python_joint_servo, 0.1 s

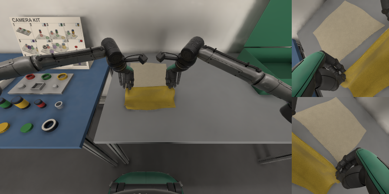R joints 75 41 -69 98 61 -80 44, 533 -121 77, -29 0 -96, 94 16 -29, 0, tips 17 46 121, 21 59 125, 4 54 124, -12 52 122, -27 54 109. L joints 93 38 -93 97 69 -71 55, 528 83 75, -28 1 -96, -95 15 28, 0, tips 18 -47 122, 23 -59 126, 4 -52 124, -13 -49 122, -27 -52 110. Torso joints 231. Base. Head 0 43. Camera 142 0 476, 63 0 -78, 0 -100 0
right.servo_j([1.301, 0.724, -1.211, 1.711, 1.067, -1.405, 0.775])
right.gripper.move(0.000)
right.move_thumb(0.017, 0.046, 0.121)
right.move_index(0.021, 0.059, 0.125)
right.move_middle(0.004, 0.054, 0.124)
right.move_ring(-0.012, 0.052, 0.122)
right.move_little(-0.027, 0.054, 0.109)
left.servo_j([1.616, 0.666, -1.615, 1.701, 1.211, -1.235, 0.953])
left.gripper.move(0.000)
left.move_thumb(0.018, -0.047, 0.122)
left.move_index(0.023, -0.059, 0.126)
left.move_middle(0.004, -0.052, 0.124)
left.move_ring(-0.013, -0.049, 0.122)
left.move_little(-0.027, -0.052, 0.110)
torso.move(0.231)
base.move(0.000, 0.000, 0.000)
head.move(0.001, 0.750)

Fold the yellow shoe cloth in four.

right.servo_j([1.289, 0.660, -1.223, 1.575, 1.090, -1.391, 0.718])
right.move_thumb(0.018, 0.056, 0.117)
right.move_index(0.021, 0.049, 0.122)
right.move_middle(0.004, 0.051, 0.123)
left.servo_j([1.595, 0.605, -1.639, 1.561, 1.273, -1.208, 0.873])
left.move_thumb(0.019, -0.067, 0.112)
left.move_index(0.020, -0.040, 0.119)
left.move_middle(0.004, -0.048, 0.122)
head.move(0.002, 0.750)
